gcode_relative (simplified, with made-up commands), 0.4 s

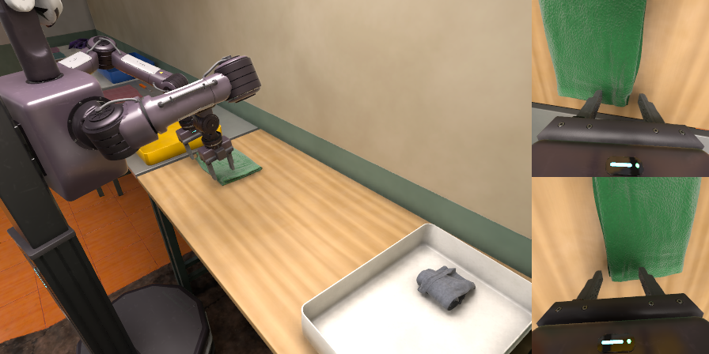R 445 -124 47, 14 -4 -99, 95 -26 15, 66. L 496 58 46, 15 -3 -99, -95 26 -15, 66. Base. Camera -219 -917 708, 62 55 -57, 63 -78 -6

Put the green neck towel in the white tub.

T1 G91 G1 X1.5 Y2.5 Z-27.7 A0.1 B-0.3 C-0.7 S65.6
T2 G91 G1 X4.2 Y2.6 Z-27.3 A-0.2 B0.2 C-0.8 S65.8
